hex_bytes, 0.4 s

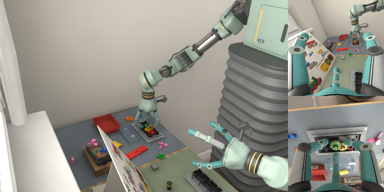R 25 684 999, 0 100 0, -7 0 -100, 47, tips 0 -32 147, 27 16 146, -27 16 146. L 187 491 629, -75 7 66, 63 -23 74, 142, tips 0 82 147, 71 -41 147, -71 -41 147. Base. Camera 723, 0 47 88, 100 -1 0

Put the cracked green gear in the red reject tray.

800800800800800800C0C8008728007B67D47FF8497D97FF800800800800800800000800800800800800800800800800800800800
